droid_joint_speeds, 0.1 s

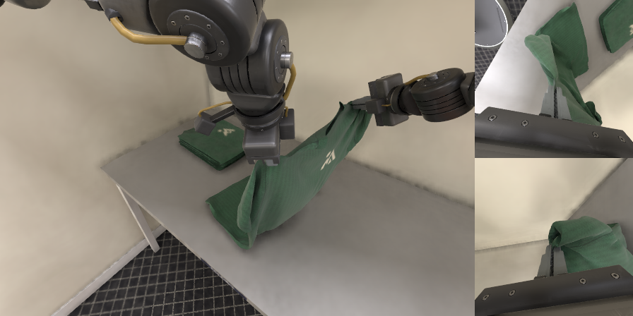R joints 116 58 -105 108 -44 -23 18, 679 -342 390, 86 17 -48, -40 -35 -84, 3. L joints 133 2 -95 109 -63 17 105, 438 -66 394, 30 -26 -92, 93 -13 34, 3. Torso joints 743. Base. Head 0 40. Camera 136 0 648, 76 0 -64, 0 -100 0

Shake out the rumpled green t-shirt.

[-0.10, 0.32, -0.07, 0.24, 0.08, -0.02, -0.20, 1.00, -0.31, -0.20, -0.02, -0.29, 0.11, 0.43, -0.01, 0.95, 0.000, 0.000, 0.000, 0.00, 0.00, 0.00]
